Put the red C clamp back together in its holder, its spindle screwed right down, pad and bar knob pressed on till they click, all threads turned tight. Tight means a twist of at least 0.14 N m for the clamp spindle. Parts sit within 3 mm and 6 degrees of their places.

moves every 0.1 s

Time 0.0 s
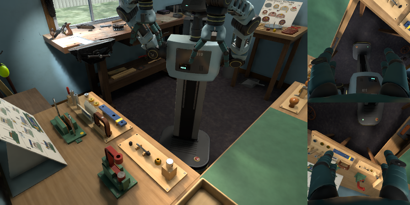C535 R494573476500600500597500474112t519434631i519566631m481566631r481434631e468552539 L555577430500600500403500526112t519566631i519434631m481434631r481566631e603554480

R501499501 L501500501
R501498501 L501498501
R501493501e500493499 L501493501e499494499
R501486501e500486499 L501485501e500486499
R501477501e500477499 L501477501e500477499
R501469501e501472499 L502469502e498474499
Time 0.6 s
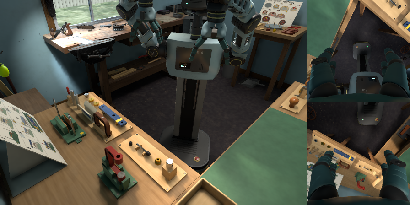C535 R494569476500600500597500474112t519434631i519566631m481566631r481434631e468549539 L555574430500600500403500526112t519566631i519434631m481434631r481566631e603551480

R502464501e503469498 L502464501e495474498
R502465501e503469498 L501465501e496473498
R501466501e502469498 L501467501e496472498
R501468501e501470499 L501469501e498471499
R501469501e500470499 L501470501e499471499
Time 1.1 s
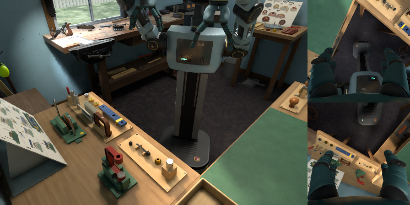C535 R494558476500600500597500474112t519434631i519566631m481566631r481434631e469537539 L555562430500600500403500526112t519566631i519434631m481434631r481566631e602540480

R501470501e500470499 L501470501e499471499
R501469501e500470499 L501469501e499471499
R501469501e500470499 L502469501e499471499
R501470501e500470499 L502470501e500471499
R501471501e500471499 L501471501e500471500
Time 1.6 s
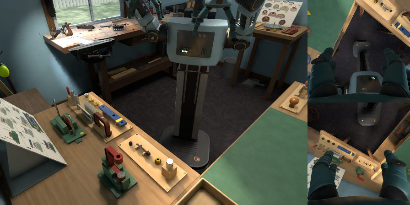C535 R494545476500600500597500474112t519434631i519566631m481566631r481434631e469525538 L555549430500600500403500526112t519566631i519434631m481434631r481566631e602528480

R501471502e500471500 L501471502e500471500
R501474502e498472500 L501474502e502470500
R501480502e497476500 L501480502e504472500
R502488501 L502488501
R502494501
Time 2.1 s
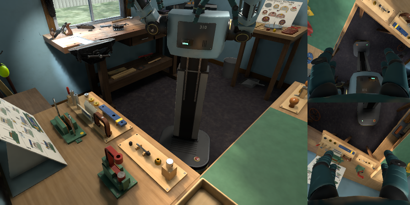C535 R494536476500600500597500474112t519434631i519566631m481566631r481434631e468515539 L555540430500600500403500526112t519566631i519434631m481434631r481566631e603517480

hold
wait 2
L501499502
hold
R501499501
B504501497
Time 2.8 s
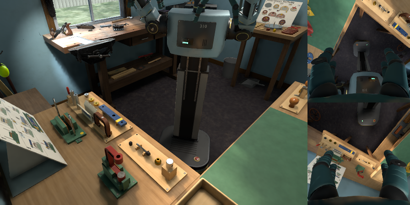C535 R494535476500600500597500474112t519434631i519566631m481566631r481434631e468515539 L555539430500600500403500526112t519566631i519434631m481434631r481566631e603516480

B512502492
B522504485
B530505479
B537506474
B544507470
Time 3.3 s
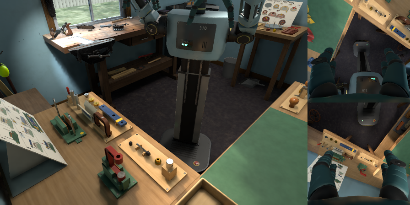C535 R489535468500600500595500468112t519434631i519566631m481566631r481434631e466515532 L547539419500600500405500532112t519566631i519434631m481434631r481566631e597517466

B550508467
B553508464
B555508462
B557509461
B557509461
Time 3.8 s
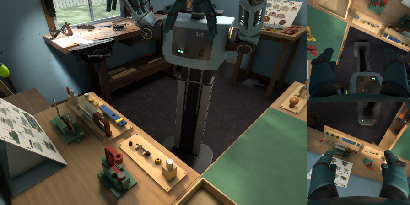C535 R474535451500600500590500456112t519434631i519566631m481566631r481434631e461515518 L525540394500600500410500544112t519566631i519434631m481434631r481566631e582516434

B554508463
B550507465
B546507469
B540507473
B532506478
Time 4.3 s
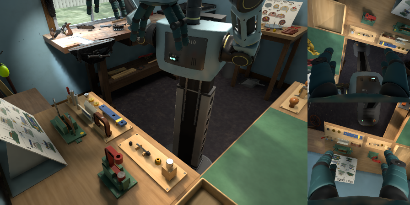C535 R459535437500600500584500446112t519434631i519566631m481566631r481434631e454515506 L503539375500600500416500554112t519566631i519434631m481434631r481566631e565516408

B524504483
B515502489
hold
hold
hold
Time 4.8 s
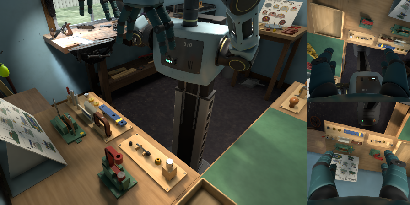C535 R455535434500600500582500443112t519434631i519566631m481566631r481434631e452515503 L496539370500600500418500557112t519566631i519434631m481434631r481566631e560516401

hold
hold
hold
hold
hold
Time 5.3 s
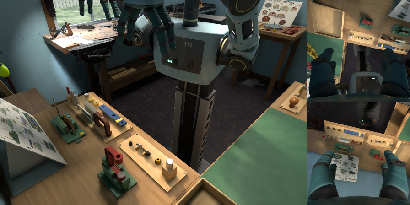C535 R455535434500600500582500443112t519434631i519566631m481566631r481434631e452515502 L496540370500600500418500557112t519566631i519434631m481434631r481566631e559516401

hold
hold
hold
hold
hold
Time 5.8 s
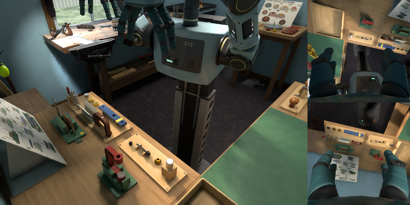C535 R455535434500600500582500443112t519434631i519566631m481566631r481434631e452515502 L497539370500600500418500557112t519566631i519434631m481434631r481566631e559516401

R501499501499499499500
R500498502495497497500e499501507
R498497502490494494500e498503516
R496496501483490490500e498505526
R493493501475486487500e496509536
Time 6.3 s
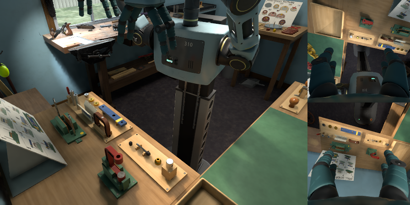C535 R455535434504600494584493446112t519434631i519566631m481566631r481434631e452515506 L497539370500600500418500557112t519566631i519434631m481434631r481566631e559516401

R491488500466482484500e495515545
R488481499456479483500e493522553
R485473498445478484500e491531557
R480463497435480485500e488542559
R473454498426484487500e485553557
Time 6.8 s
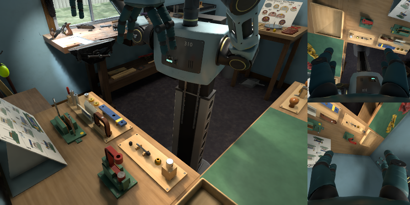C535 R450527432534576444587453489112t519434631i519566631m481566631r481434631e449524526 L497539370500600500418500557112t519566631i519434631m481434631r481566631e559516401

R465447500420491488500e481563550
R455446502418500489500e477571540
R446451500421510488500e472578526
R441465492430519486500e468579509
R444486477445526483500e464576490
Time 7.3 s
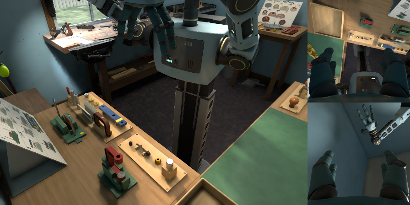C535 R433506431540485410581459543112t519434631i519566631m481566631r481434631e440550541 L497539371500600500418500557112t519566631i519434631m481434631r481566631e559516401

R457511455464529482500e462567473
R481536432485527484500e463557457
R513559412506522490500e465540446 Le499501500
R543580405525516497500e470525441
R560599412542510501500e477508444 Le498501500
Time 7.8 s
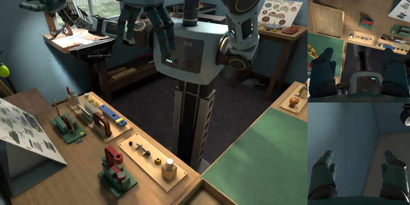C535 R423517408504459409585453525112t519434631i519566631m481566631r481434631e427572527 L496540370500600500418500557112t519566631i519434631m481434631r481566631e560516401

R567617430554503505500e483496451 Le497502499
R568627457561497509500e490488461
R567627484563491512500e492486468
R564618507560486515500e495484471
R557603523555483516500e497482473
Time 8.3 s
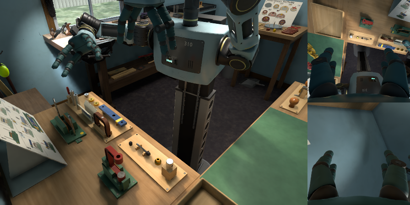C535 R447564389506530405590457492112t519434631i519566631m481566631r481434631e422569512 L497539370500600500418500557112t519566631i519434631m481434631r481566631e560516401

R548584532548482515500e498482477
R537565535540483513500e499484481
R526546531530486510500e500487485
R517529523520490506500
hold
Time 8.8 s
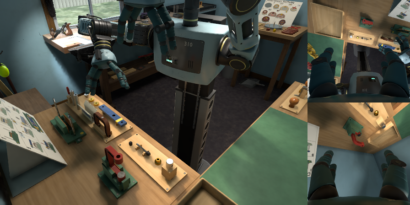C535 R461591401514573434597477495112t519434631i519566631m481566631r481434631e422564506 L497539370500600500418500557112t519566631i519434631m481434631r481566631e560516401

hold
R502501502502499501500
hold
hold
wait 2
R502499500
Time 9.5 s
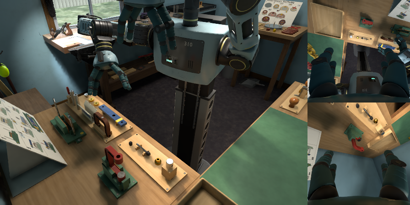C535 R462593403514576437597478496112t519434631i519566631m481566631r481434631e422563505 L497539370500600500418500557112t519566631i519434631m481434631r481566631e560516401

R503499500
hold
hold
hold
R504505497500501499500 L504507501500494500500
R506511492501501498500 L506516502500487500500e515497494
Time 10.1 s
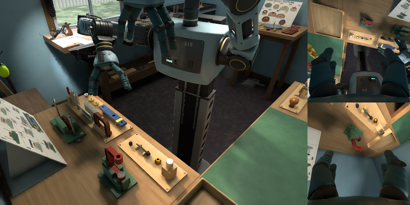C535 R463593403515576437597478496112t519434631i519566631m481566631r481434631e422563505 L497540370500600500417500556112t519566631i519434631m481434631r481566631e560516401

R510521485501502496500 L508530502500477500500e526497487
R514529478502502495500 L510542502500468501500e531501479
R518538472502502494500 L511554501500459501500e534506472
R520544469502503493500 L511562501500452501500e532513467
R519543470502503493500 L512567500500448500500e528516466
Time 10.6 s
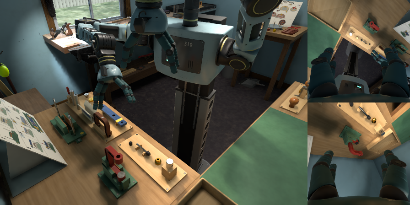C535 R467604394518577439596472492112t519434631i519566631m481566631r481434631e421566495 L500556371500600500401500517112t519566631i519434631m481434631r481566631e571516393

R516538474502503493500 L512569499500446500500e524519468
R513529480501502495500 L512570499500446501500e519520471
R510520486 L512570498500446501500e515519476
R506512492500501498500 L512570497500446501500e512521477
R503506497 L513570495500446500500e509524476
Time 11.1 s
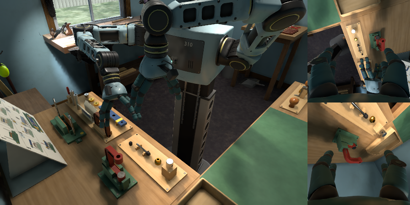C535 R472615386522577440593465489112t519434631i519566631m481566631r481434631e422570486 L504583369500600499415499448112t519566631i519434631m481434631r481566631e579523383

L514570494501445500500e508529474
L515571493501446500500e508533473
L515574493500449501500e506537473
L514576493500455500500e504540474
L511572495500466500500e501541476
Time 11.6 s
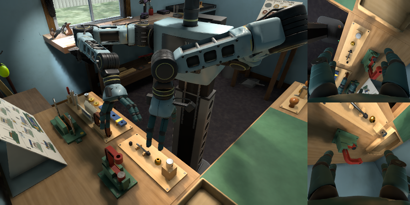C535 R472616386522577440593465489112t519434631i519566631m481566631r481434631e422570485 L509612366500600500468500405112t519566631i519434631m481434631r481566631e582536373

L508564498500478500500e498537480
L505550500
L503536501500495501500
L501521501
L501510501
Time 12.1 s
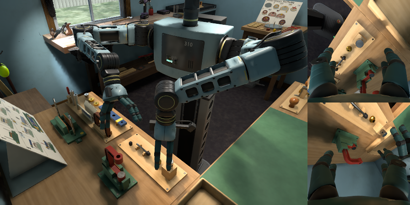C535 R472616386522577440593465489112t519434631i519566631m481566631r481434631e422570485 L510631365500600500487500401112t519566631i519434631m481434631r481566631e581546367

hold
hold
hold
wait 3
L502499502
hold
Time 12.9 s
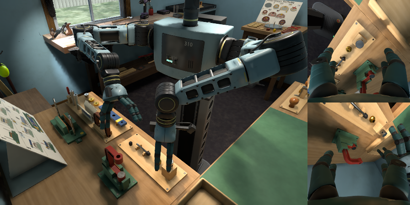C535 R472616386522577440593465489112t519434631i519566631m481566631r481434631e422570485 L510632365499600500487500401112t519566631i519434631m481434631r481566631e581547367

hold
L501499501
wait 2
L500508499t500488500i500512500m500512500r500488500e497509497
L500517498499500499500e496517494
L501527498t500489500i500511500m500511500r500489500
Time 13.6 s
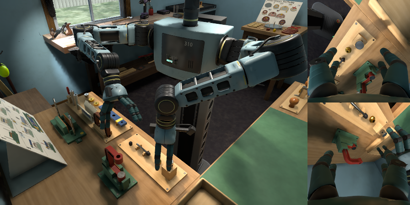C535 R472616386522577440593465489112t519434631i519566631m481566631r481434631e422570485 L510635365500600500487500401095t519555631i519444632m481444632r481556632e581548367

L501531498t500489499i500510499m500510499r500490499
L501530499t500489500i500511500m500511500r500489500
L501525500t500489500i500511500m500511500r500489500
L501516501t500488500i500512500m500512500r500488500
Lt500488500i500511500m500511500r500489500
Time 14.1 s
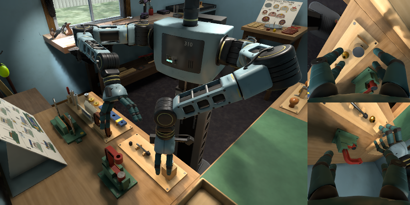C535 R472616386522577440593465489112t519434631i519566631m481566631r481434631e422570485 L511645365501600500487500401063t519538631i519459631m481459631r481541631e579554365

Lt500488500i500511500m500511500r500489500
Lt500488500i500512500m500512500r500488500
Lt500488500i500512500m500512500r500488500
Lt500488500i500512500m500512500r500488500
Li500513500m500513500r500487500
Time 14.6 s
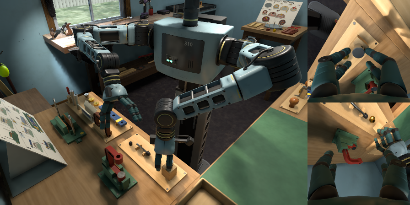C535 R472616386522577440593465489112t519434631i519566631m481566631r481434631e422570485 L511645365500600500487500401028t519520631i519476631m481476631r481524631e578555365

Lt500494500i500511500m500511500r500489500
Lt500499500i500506500m500506500r500494500
Lt500495498i500507497m500506498r500494498
Lt500487495i500519492m500516493r500484493
Lt500481492i500526487m500523488r500477488
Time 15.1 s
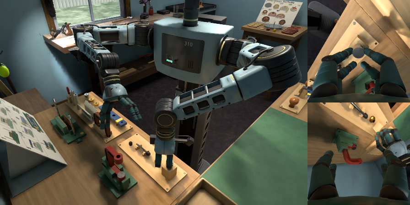C535 R472616386522577440593465489112t519434631i519566631m481566631r481434631e422570485 L511645365500600500487500401020t519517631i519481631m481492628r481508628e579555365

Lt500484494i500524490m500516492r500484492
Li500523490m500509496r500491496
Lt500486495i500521492m500507497r500493497
Li500520492m500506497r500494497
L500498501t500488496i500519493m500505498r500495498
L500490501i500518493m500504498r500496498
L500479501m500503499r500497499
L501463501t500489497i500517494
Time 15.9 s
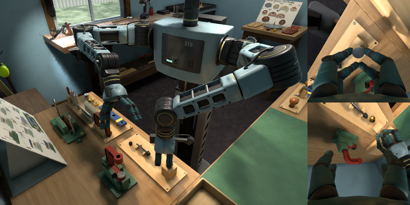C535 R472616386522577440593465489112t519434631i519566631m481566631r481434631e422570485 L510643364500600500487500401020t519517631i519481631m481494627r481506627e579554365

L501450501m500503499r500497499
L501441501500501500500i500516494m500502499r500498499
L499436501t500490497i500515495m500501500r500499500
L491438499t500491497i500513496m500499500r500501500
L480443497500501500500t500492497i500512496
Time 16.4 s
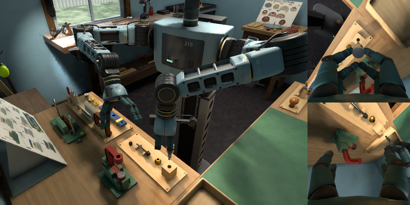C535 R472616386522577440593465489112t519434631i519566631m481566631r481434631e422570485 L510622364500600499487499401020t519517631i519480632m481493628r481507628e584546367

L465454493t500493498i500511497m500498501r500502501e468486510
L452463490500502500500m500498501r500502501
L439470487
L431472485500502500500i500511496
L431474486t500494498
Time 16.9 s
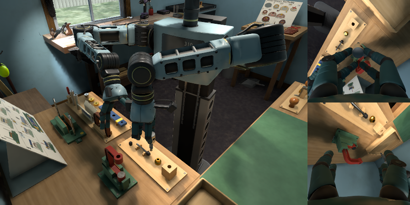C535 R472616386522577440593465489112t519434631i519566631m481566631r481434631e422570485 L492607360501600500485500401021t519517632i519480632m481491629r481509629e567543372

L437478488
L448488490i500510497m500499500r500501500
L459499492
L472509494i500511497
L483513496t500493497i500512496m500501499r500499499
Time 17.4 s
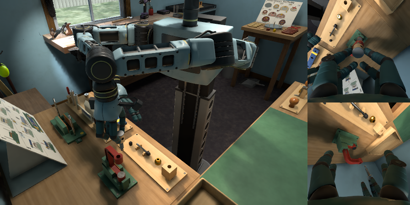C535 R472616386522577440593465489112t519434631i519566631m481566631r481434631e422570485 L471603356501600501484501401021t519517632i519480632m481490629r481510629e543551382

L492511498t500492497i500513496m500502499r500498499
L497507499
Lt500490497i500516494m500504499r500495499
Li500517493m500505498r500495498
Li500517494
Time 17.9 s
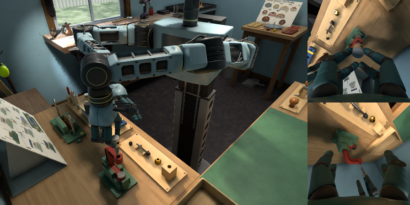C535 R472616386522577440593465489112t519434631i519566631m481566631r481434631e422570485 L468606355500600500484500401020t519517631i519480632m481493628r481507628e540554383

Li500516494m500502499r500499499
Lt500491497i500514495m500501500
Lm500500501r500501500
L503499501t500492497i500513495
Li500513496
hold
Lm500500499
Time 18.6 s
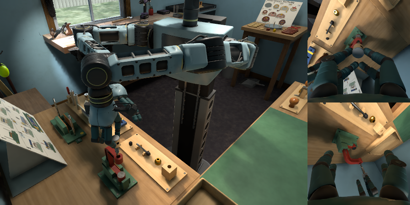C535 R472616386522577440593465489112t519434631i519566631m481566631r481434631e422570485 L468606355500600500484500401020t519517631i519480632m481493628r481508627e540554383

L503502501
L504505501
L504508501
L504509502498500501500t500491497i500516494m500502499r500498499
L504509503495500501500r500497499
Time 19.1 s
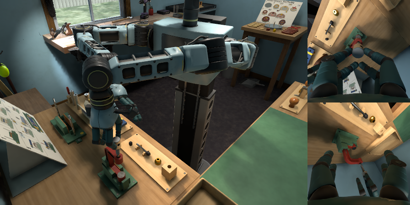C535 R472616386522577440593465489112t519434631i519566631m481566631r481434631e422570485 L469608355500600499484499401020t519517631i519480632m481492628r481508627e541554382

L503508504492500501500m500503499
L503506505493500501500
L502505504494500501500
L502503503
L502502502
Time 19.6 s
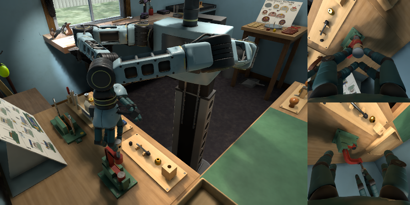C535 R472616386522577440593465489112t519434631i519566631m481566631r481434631e422570485 L469611356499600491484491402020t519517631i519480631m481493627r481507627e544551380

L502501502i500515495m500501500r500499500
hold
L502501502
L502500502501500500500
L502499501503500500500t500492497i500514495m500501499
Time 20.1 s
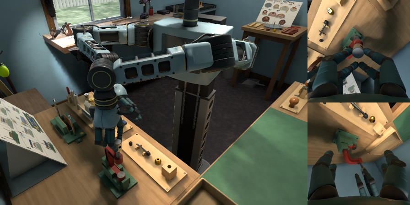C535 R472616386522577440593465489112t519434631i519566631m481566631r481434631e422570485 L469612356499600490484490402020t519517631i519480631m481493628r481507628e545551380

L502499499505500500500r500499500
L502500497507500499500m500500499r500500499
L502500496507500499500
L501501496506500499500t500491497i500515494m500502499r500498499
Lt500490497i500517494m500504499r500496499
